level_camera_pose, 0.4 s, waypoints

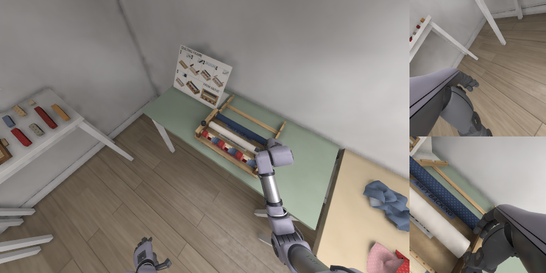R 326 688 281, 0 100 1, 46 -1 89, 39, tips 20 21 124, 23 75 125, 5 75 125, -11 40 66, -27 38 60. L -251 844 -180, -1 97 -26, 58 -20 -79, 96, tips 15 12 123, 26 -105 124, 5 -106 125, -16 -106 122, -40 -102 103. Base. Camera 1597, 0 88 47, 100 0 0
R582672320500600501546499589039t500500500i500500500m500500500r500500500l500500500 L437711205499597474558480421096t500500500i500500500m500500500r500500500l500500500 B500500500

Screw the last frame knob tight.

R586672315501600500536499593037t493502500r500500499 L438711205499597474558480421096
